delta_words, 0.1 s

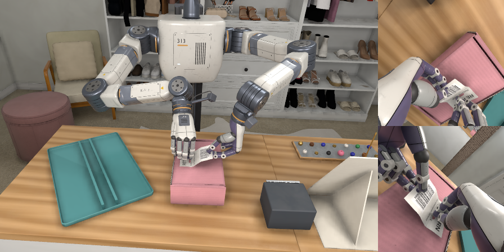R 11 543 722, 2 99 -10, 10 -10 -99, 0, tips 12 48 122, 22 49 125, 3 50 125, -13 51 122, -28 53 109. L 83 519 714, -84 54 7, -54 -84 5, 0, tips 15 -41 124, 23 -52 124, 7 -51 125, -10 -43 56, -22 -42 51. Base. Camera 629, 1 51 86, 100 -2 0

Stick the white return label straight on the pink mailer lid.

R down 11 away 1 tipaway 1t505521489i498487494m501493497r500500499l500500500 L down 2 near 2 tipaway 0t501489496i499504498m499506497r500500500l501501501
